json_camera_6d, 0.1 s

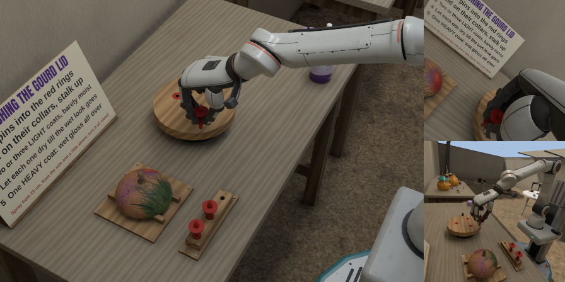R -26 -61 1382, -3 61 79, -87 -41 28, 3, tips 21 50 176, 35 76 178, 9 73 176, -14 61 80, -31 59 72. Base. Camera 1920, 0 -67 -74
{"arm": {"position": [-0.026, -0.061, 1.382], "rotation": [-0.493, 0.678, -0.545, -0.869, -0.406, 0.282], "gripper": 0.003, "thumb": [0.021, 0.050, 0.176], "index": [0.035, 0.076, 0.178], "middle": [0.009, 0.073, 0.176], "ring": [-0.014, 0.061, 0.080], "little": [-0.031, 0.059, 0.072]}, "base": [0.000, 0.000, 0.000]}

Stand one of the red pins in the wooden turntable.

{"arm": {"position": [-0.038, -0.098, 1.403], "rotation": [-0.492, 0.689, -0.532, -0.870, -0.405, 0.281], "gripper": 0.000, "thumb": [0.023, 0.062, 0.173], "index": [0.032, 0.067, 0.175], "middle": [0.008, 0.071, 0.176], "ring": [-0.015, 0.061, 0.080], "little": [-0.030, 0.059, 0.073]}, "base": [0.000, 0.000, 0.000]}
